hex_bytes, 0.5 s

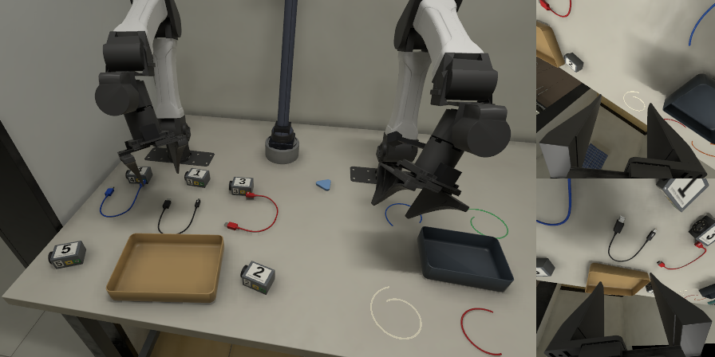R -242 446 563, 24 90 -36, 85 -2 53, 75. L 236 436 451, -40 85 -34, 91 40 -6, 75. Camera 565, 0 63 78, 100 0 0

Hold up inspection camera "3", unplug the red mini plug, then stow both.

835B6B89B5EB7C13C70008F95FB8309F79CFAAA000
